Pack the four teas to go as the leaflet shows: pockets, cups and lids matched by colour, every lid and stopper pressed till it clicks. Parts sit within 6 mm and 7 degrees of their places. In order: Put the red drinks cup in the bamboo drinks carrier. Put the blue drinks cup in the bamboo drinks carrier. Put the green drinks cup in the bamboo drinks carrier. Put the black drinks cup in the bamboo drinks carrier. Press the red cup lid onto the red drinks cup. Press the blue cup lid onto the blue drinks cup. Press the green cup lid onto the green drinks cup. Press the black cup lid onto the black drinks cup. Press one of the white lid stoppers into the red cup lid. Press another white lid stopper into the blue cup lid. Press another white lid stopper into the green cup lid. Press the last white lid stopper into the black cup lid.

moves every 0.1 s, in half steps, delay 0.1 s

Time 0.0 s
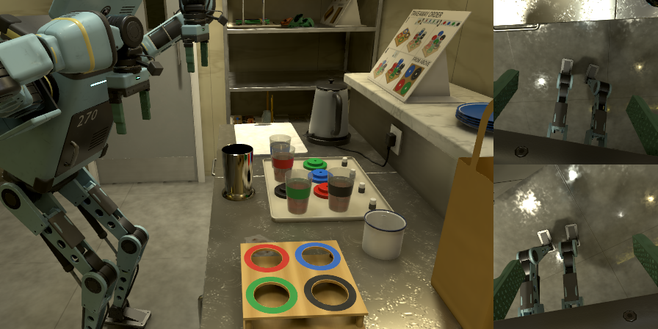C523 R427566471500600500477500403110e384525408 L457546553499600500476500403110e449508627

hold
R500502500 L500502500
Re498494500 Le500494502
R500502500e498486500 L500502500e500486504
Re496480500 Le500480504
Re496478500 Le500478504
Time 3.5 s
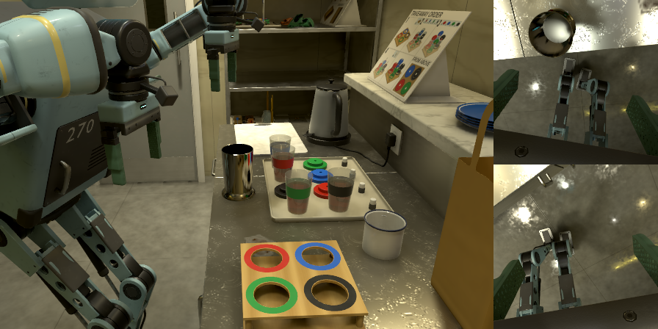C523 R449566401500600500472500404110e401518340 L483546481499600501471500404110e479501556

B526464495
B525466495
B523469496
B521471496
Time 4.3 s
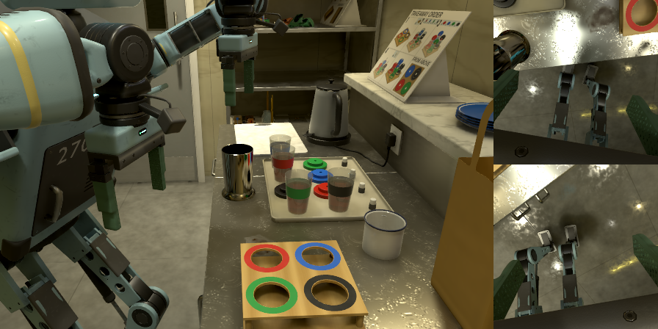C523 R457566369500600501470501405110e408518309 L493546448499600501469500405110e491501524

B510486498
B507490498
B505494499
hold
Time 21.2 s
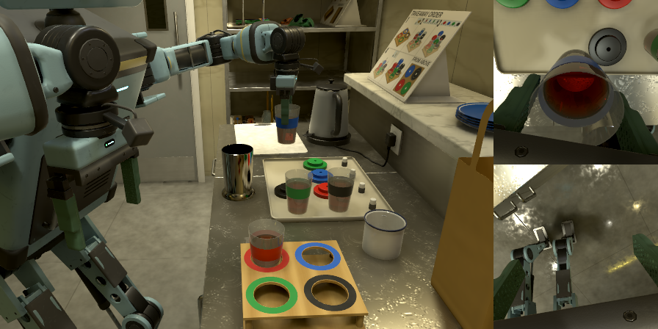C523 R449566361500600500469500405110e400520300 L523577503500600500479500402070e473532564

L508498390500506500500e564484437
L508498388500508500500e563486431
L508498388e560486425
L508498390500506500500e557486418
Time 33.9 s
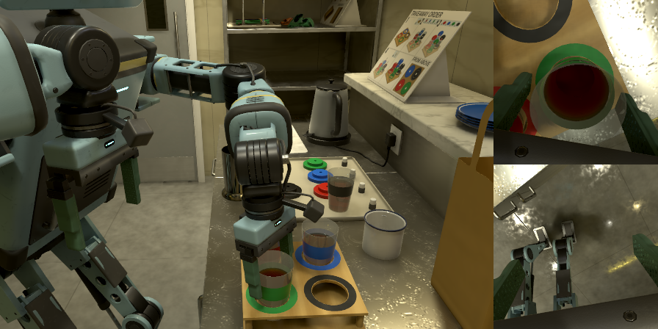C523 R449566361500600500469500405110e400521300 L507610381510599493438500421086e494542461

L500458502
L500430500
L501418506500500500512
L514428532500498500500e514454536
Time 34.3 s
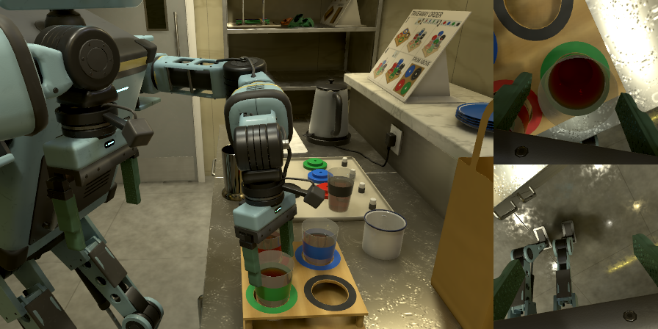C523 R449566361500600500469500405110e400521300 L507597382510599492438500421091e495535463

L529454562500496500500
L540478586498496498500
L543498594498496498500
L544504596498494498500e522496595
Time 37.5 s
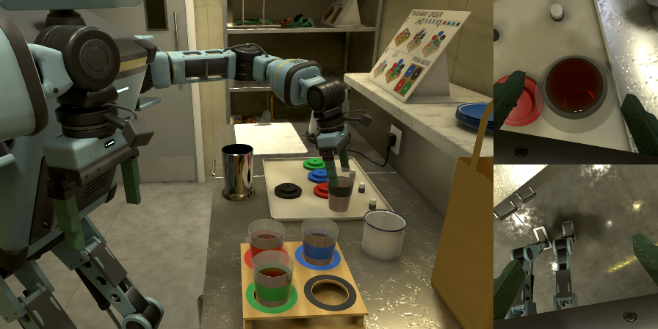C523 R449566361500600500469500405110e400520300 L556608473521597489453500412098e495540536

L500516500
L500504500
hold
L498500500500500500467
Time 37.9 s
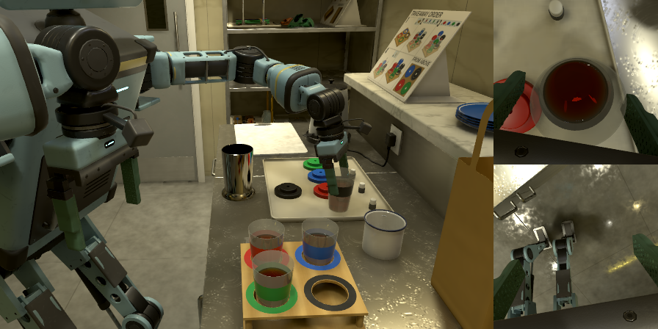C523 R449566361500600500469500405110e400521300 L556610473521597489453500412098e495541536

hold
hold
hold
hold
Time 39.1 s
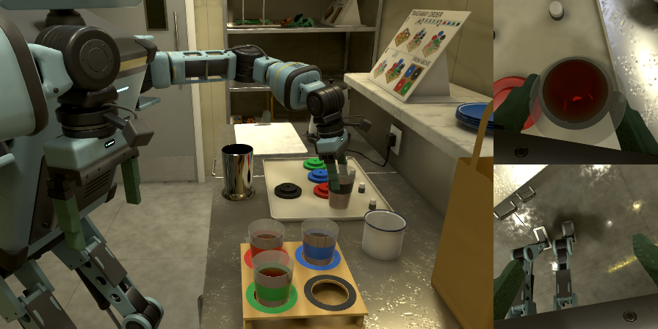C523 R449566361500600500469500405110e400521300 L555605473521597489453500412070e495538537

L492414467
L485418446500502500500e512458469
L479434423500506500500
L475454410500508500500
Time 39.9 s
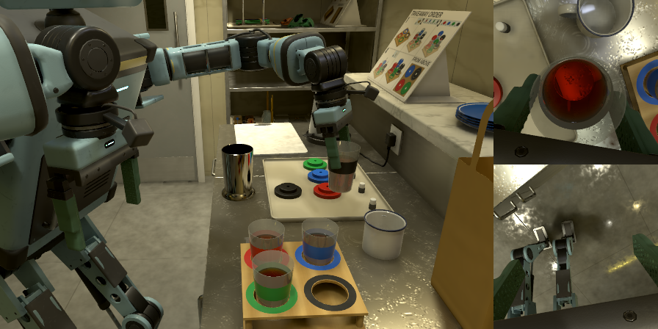C523 R449566361500600500469500405110e400520300 L548582443520597487448500415070e502528515

L472480400498506500500e510488419
L472482400500506500500e504488416
L474478398500506498500e499486413
L474480400500506498500e495490409
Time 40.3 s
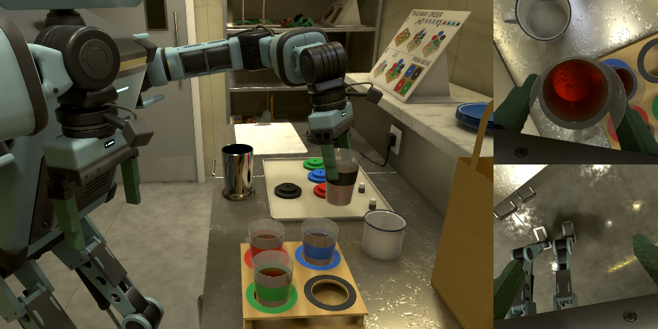C523 R449566361500600500469500405110e400520300 L542578421520597487444500417070e503525497

L472480398498506500500e489490408
L472482400498506500500
L472492400500506498500
L474510404500508498500
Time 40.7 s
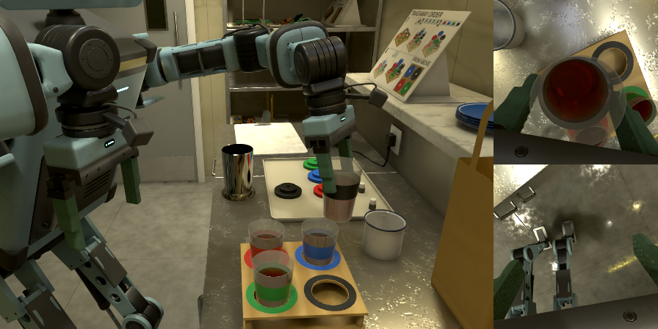C523 R449566361500600500469500405110e400520300 L536574396519597486440500420070e499524476

L480540419
L487570444
L494582471e492540471
L499574492e499534490
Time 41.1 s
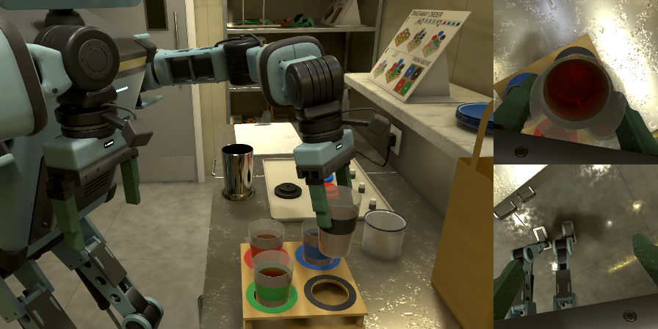C523 R449566360500600500469500405110e400520300 L532585383519597485438500422070e495531463

L500556500e502526498
L500538500
L500516500
hold
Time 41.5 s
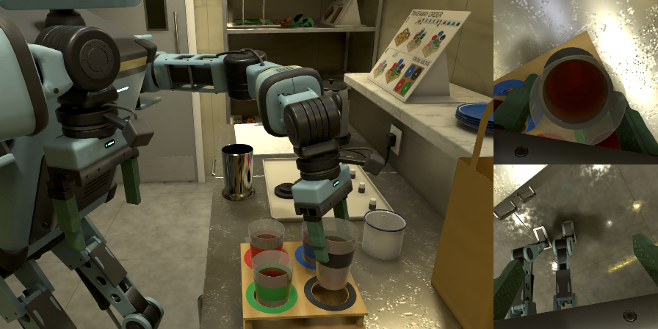C523 R449566361500600500469500405110e400521300 L532596383519597485438500421070e496536463

hold
L498510502
L496524501
L498534502
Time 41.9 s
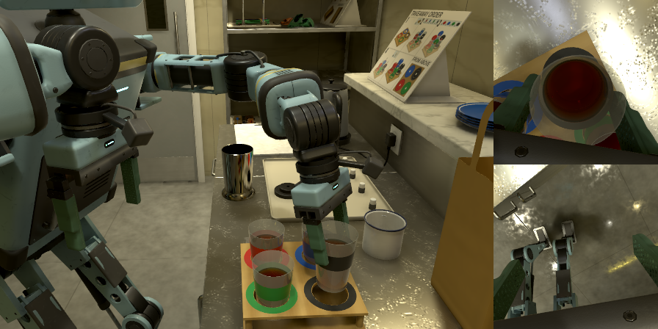C523 R449566361500600500469500405110e400521300 L532598383519597485438500421070e496537463

L500538500
L500540500
L498540500
L500530500
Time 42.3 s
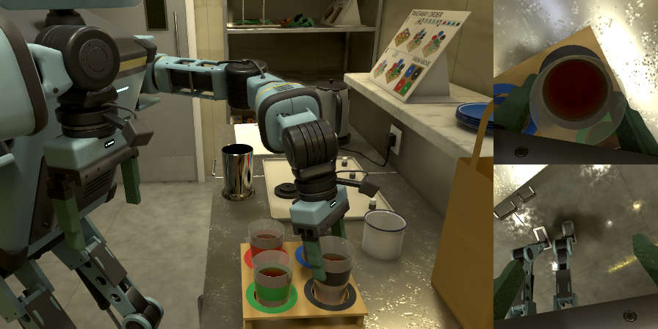C523 R449566361500600500469500405110e400521300 L532606383519597485438500421070e495542463

L500522500
L500510500
L500504500500500502516
L500500500
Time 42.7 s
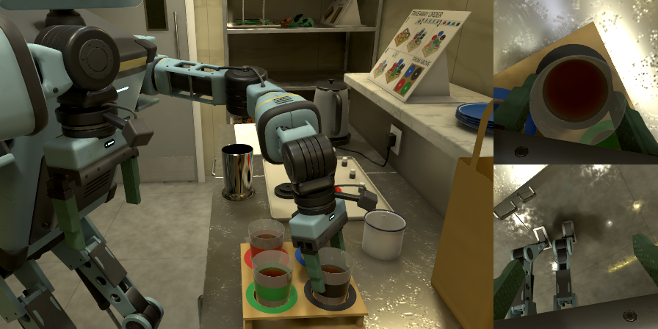C523 R449566361500600500469500405110e400521300 L532610383519597485438500421071e495544462

hold
hold
hold
hold
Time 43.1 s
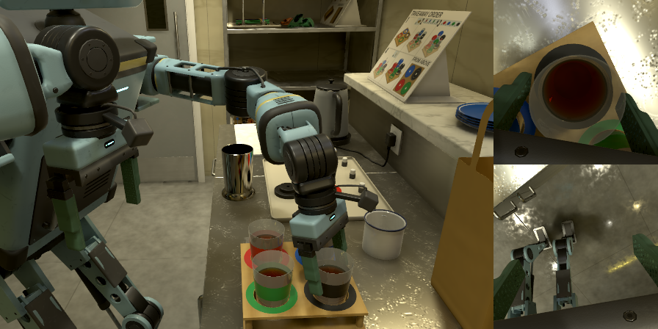C523 R449566361500600500469500405110e400521300 L532610383519597485438500421086e495544462

L500480500
L500456502e503468504
L500428504
L501412512500500500484
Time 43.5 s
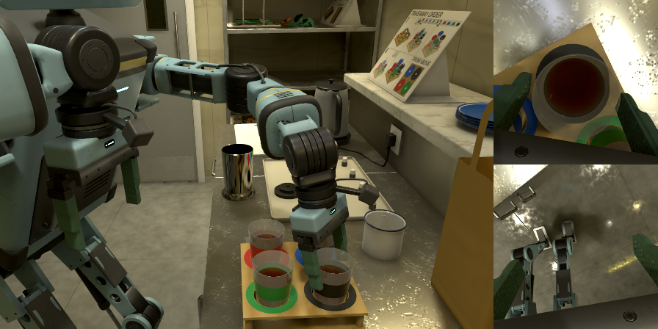C523 R449566361500600500469500405110e400520300 L532604383519597485438500421086e496538463

L505418539502498502500
L511438570501496504500
L516474595503494504500e528476586
L517504605503492506500e525490594
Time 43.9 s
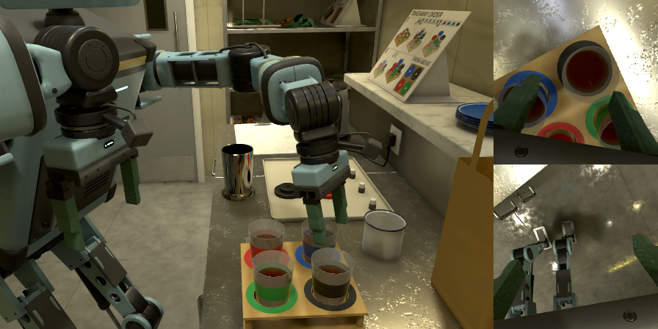C523 R449566361500600500469500405110e400520300 L534588397518597486440500420070e500531477

L517520609505492509500e519500593
L517524609505492507500
L517524609505492507500
L517522609503492506500
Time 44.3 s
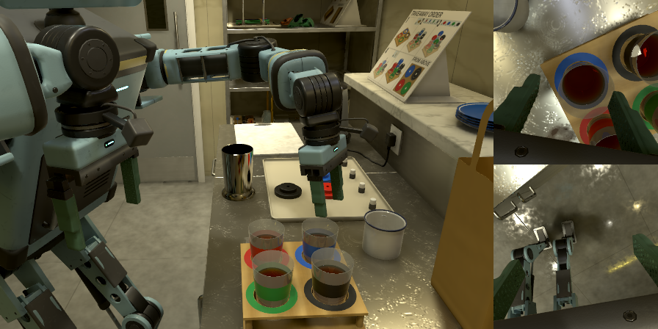C523 R449566361500600500469500405110e400520300 L537592417514598490445499417070e504532497

L517520607503494506500e497506588
L517522607503494506500e494506582
L517522607503492506500e488506581
L517522607505492507500
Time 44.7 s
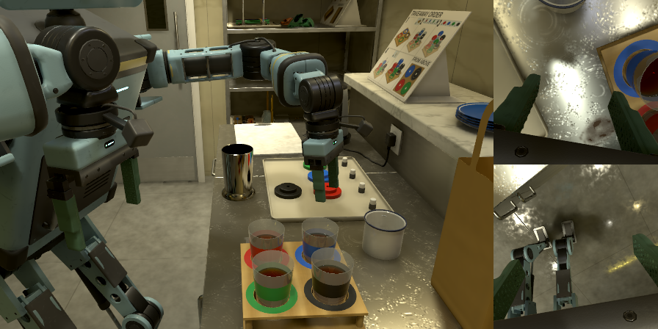C523 R449566361500600500469500405110e400521300 L540597440510599492449499414070e502534516

L517522607505492507500
L515524607503494506500
L517522607503494504500
L517520609503492504500e474504563
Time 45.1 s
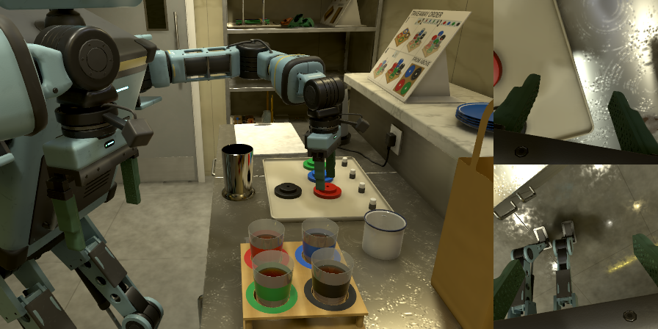C523 R449566361500600500469500405110e400521300 L544602467506600496454499411070e498537531

L517522607505492507500e475504553
L517522607505494507500e476506547
L516526601503494504500e476508543
L513528588503492504500
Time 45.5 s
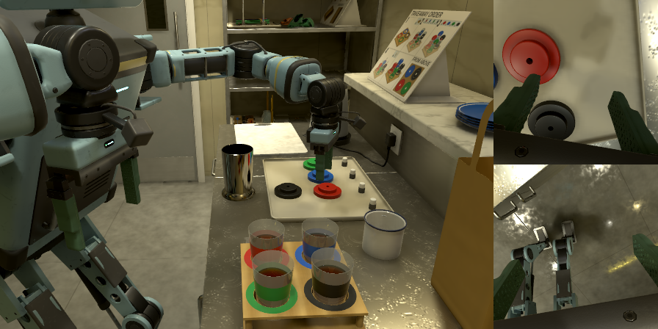C523 R449566361500600500469500405110e400521300 L547607489502600499459500409070e492538542

L507532555
L505532525
L503522506
hold
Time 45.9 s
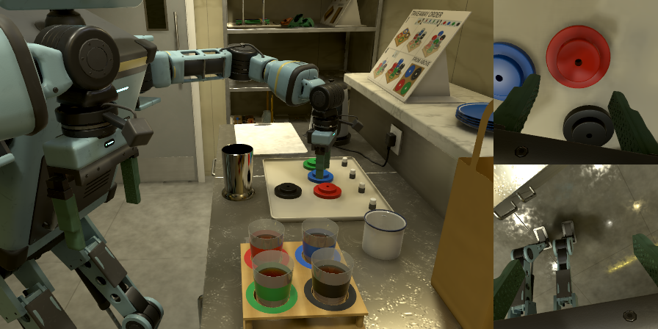C523 R449566361500600500469500405110e400521300 L548613497500600500461500408070e491540545

hold
hold
L509512495
L517524490
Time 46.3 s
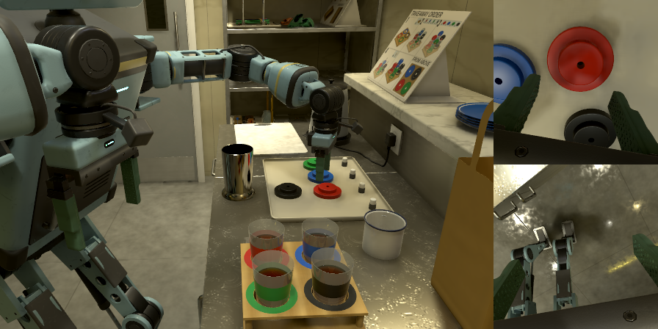C523 R449566361500600500469500405110e400521300 L549614497500600500461500408070e491541544

L517534490
L515538492
L509534495
L502528498
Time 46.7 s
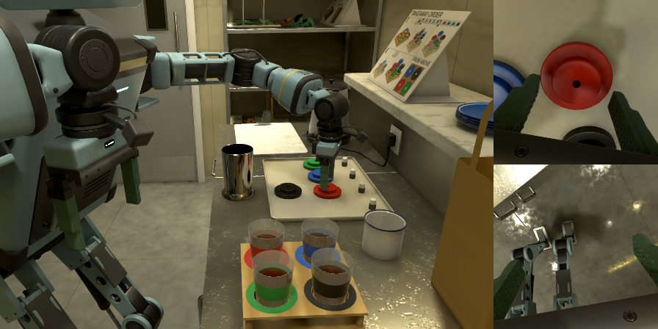C523 R449566361500600500469500405110e400521300 L552621495500600500461500408070e494545539

L500516502
hold
hold
L500500500500500500473
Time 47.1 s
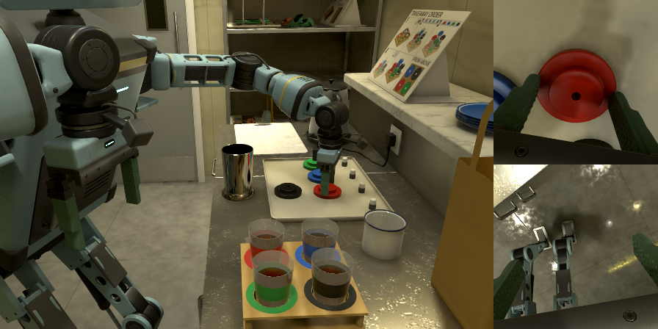C523 R449566361500600500469500405110e400521300 L552624495500600500461500408070e494546539

hold
hold
hold
hold
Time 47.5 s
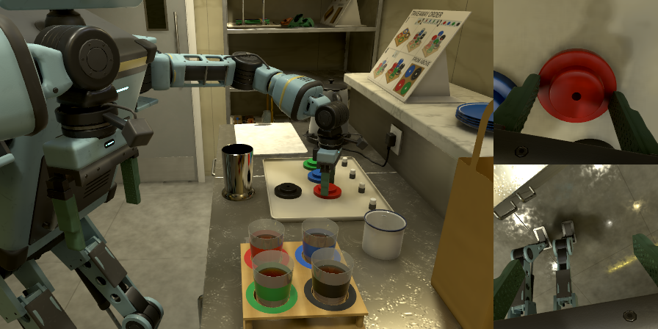C523 R449566361500600500469500405110e400521300 L552624495500600500461500408070e494546539

hold
hold
hold
hold
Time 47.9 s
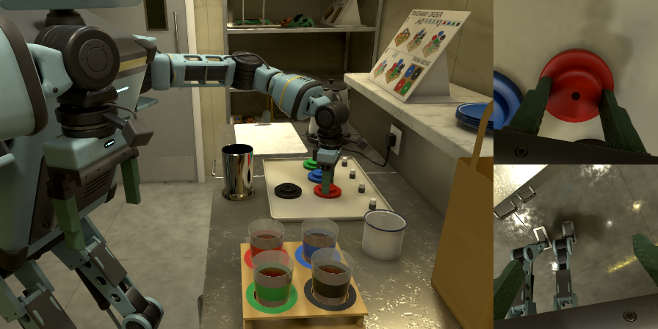C523 R449566361500600500469500405110e400521300 L552624495500600500461500408047e494546539

hold
L498482498500500500496
L495464491e500478504
L482454469
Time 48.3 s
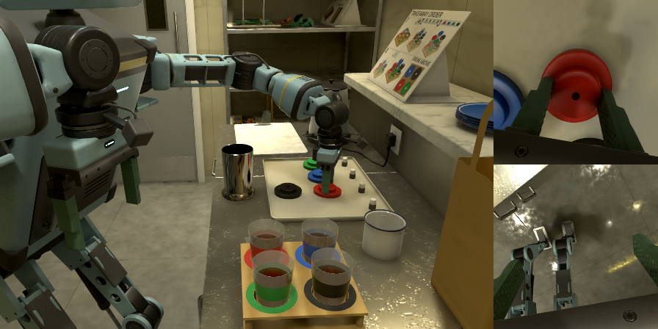C523 R449566361500600500469500405110e400521300 L552621495500600500461500408045e493543540

L464454445500502502500
L455460426500504500500
L450466419500504500500
L448468417e513482473
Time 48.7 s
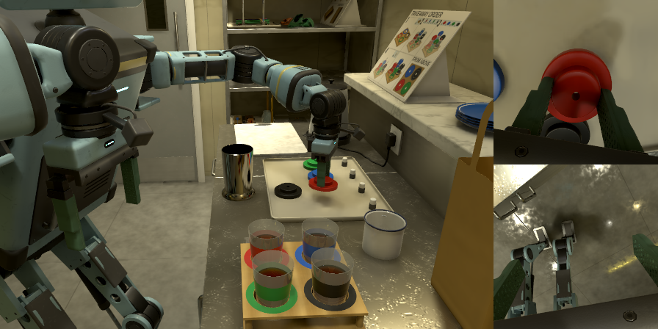C523 R449566361500600500469500405110e400521300 L543611480501600500459500409045e495540538

L448468417500502502500e516480466
L448466417500504502500e517482462
L448468417e517484458
L448466417500502500500e518486452
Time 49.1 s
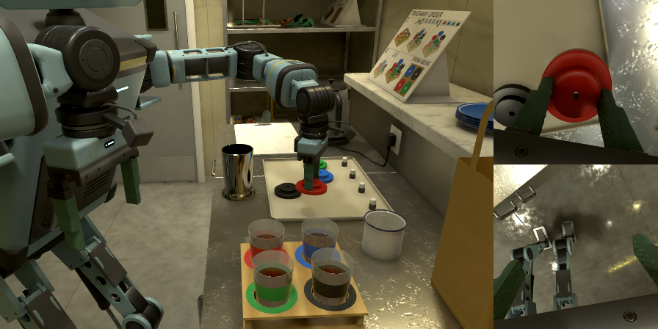C523 R449566361500600500469500405110e400520300 L533605464500600500457500410045e498536530

L446468417500504500500e516484450
L448468417e515480445
L448468417500502502500
L448468417500504502500
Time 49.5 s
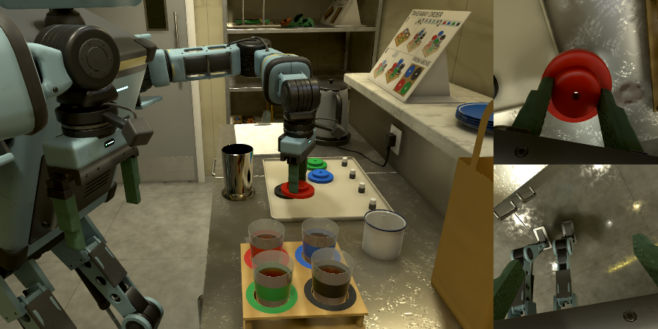C523 R449566361500600500469500405110e400520300 L522598446500600500456500410045e502532517

L450468419
L451470423
L456474430500502500500e504482438
L466478445e500480448
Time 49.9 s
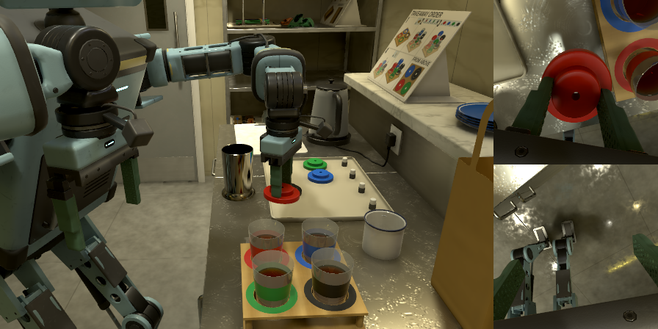C523 R449566361500600500469500405110e400520300 L511591429500600500454500411045e503529503

L478486465
L490492485498502500500
L497500496
hold
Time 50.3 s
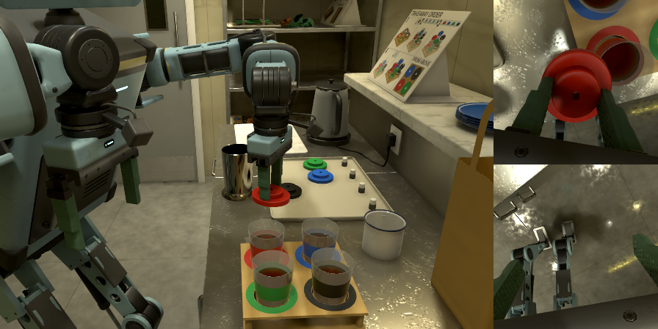C523 R449566361500600500469500405110e400520300 L507589423500600500453500412045e503527499

hold
L498502484
L495504463
L489508444
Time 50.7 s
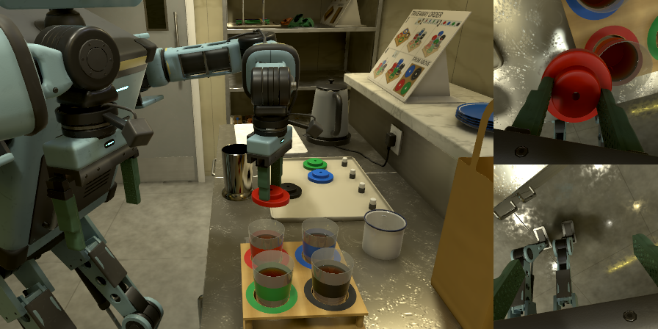C523 R449566361500600500469500405110e400520300 L507589419500600500453500412045e503528495

L488512438
L490520450
L494528469
L498534486
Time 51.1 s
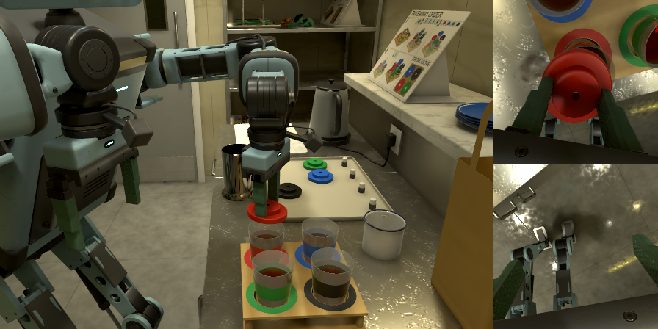C523 R449566360500600500469500405110e400520300 L505592409500600500453500412045e502531485

L499536496e499510490
L500528498e500508496
L500518500
L500522502
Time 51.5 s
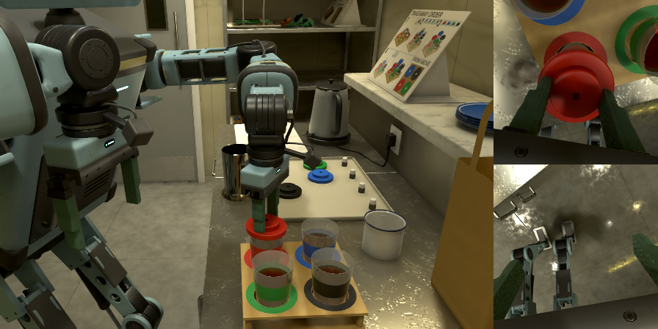C523 R449566361500600500469500405110e400521300 L505598408501600500453500412049e502533484

L500526502500500502492
L500520500
hold
hold
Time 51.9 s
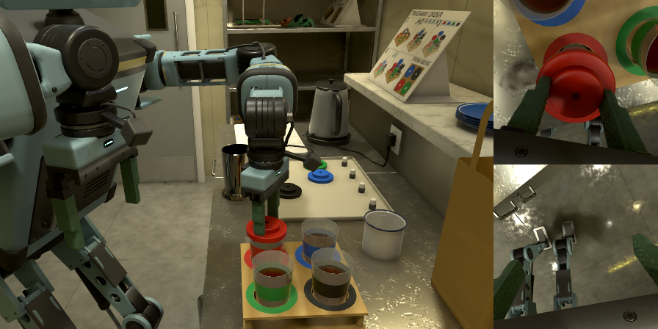C523 R449566361500600500469500405110e400521300 L505599408501600500453500412050e502533484

hold
hold
L500510502500500502510
L500500502500500502512
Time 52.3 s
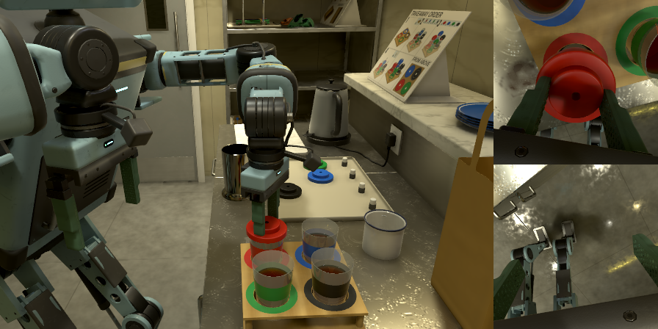C523 R449566361500600500469500405110e400521300 L505599408500600500453500412058e502533484

L500498502
L500496500500500500500
L500480502
L501462506500500500508
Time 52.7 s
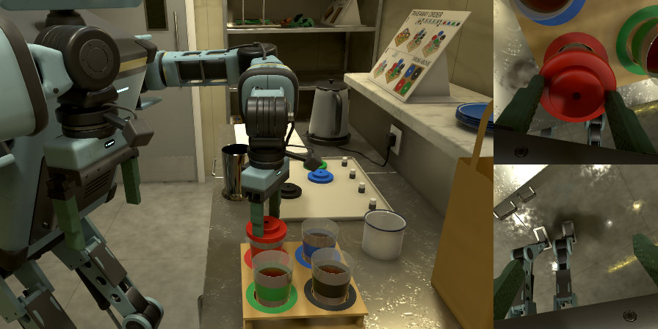C523 R449566361500600500469500405110e400521300 L505598408500600500453500412062e502533484

L510452530
L521458555e505474557
L531482578500502500500e505482575
L535508591
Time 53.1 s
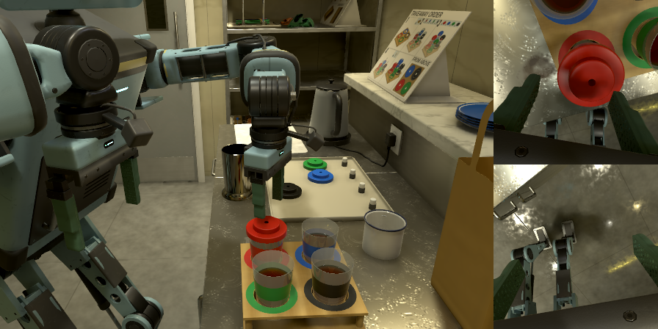C523 R449566360500600500469500405110e400521300 L508589416500600500452500412070e503528495

L538522597500502500500
L538526597
L537522595500502500500
L536522597502504500500e486510581
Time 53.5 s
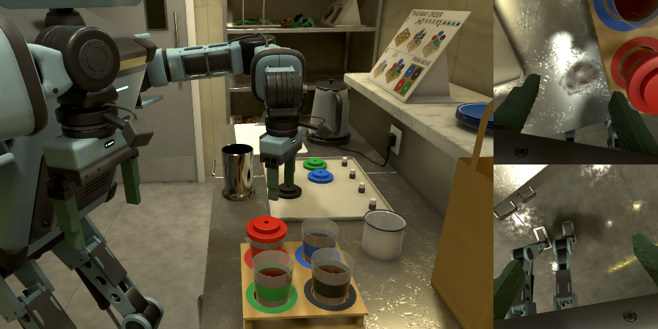C523 R449566361500600500469500405110e400520300 L517594439500600499451500413070e502531515

L536522597e480504580
L539522595
L539522595500502500500
L536526597
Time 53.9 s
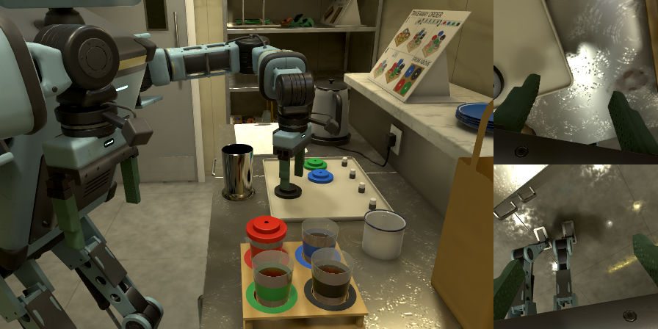C523 R449566361500600500469500405110e400520300 L525599460500600500449500414070e497534531

L536522597500502500500
L537522595e468506561
L539522595500502500500
L539520595
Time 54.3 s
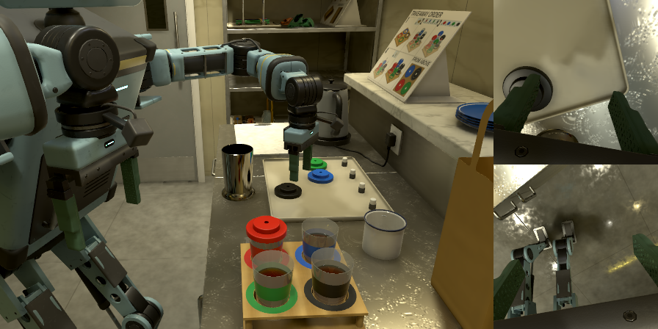C523 R449566361500600500469500405110e400521300 L531603479500600499448499414070e491536545

L538522597502502498500
L538524597
L539522595500502500500e474504533
L537522595500502500500e479502526
